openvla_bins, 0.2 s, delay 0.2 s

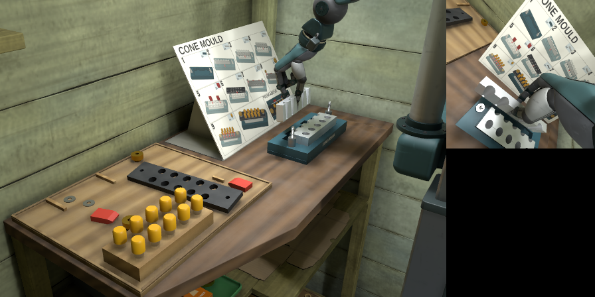R 177 -129 1121, 18 92 36, -79 -8 61, 0, tips 15 39 123, 18 59 125, 7 45 63. Base. Camera 515, 1 -90 -44

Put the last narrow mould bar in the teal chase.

139 120 143 136 126 125 0 128 128 128 128 128 128 128 128 128 128 128 128
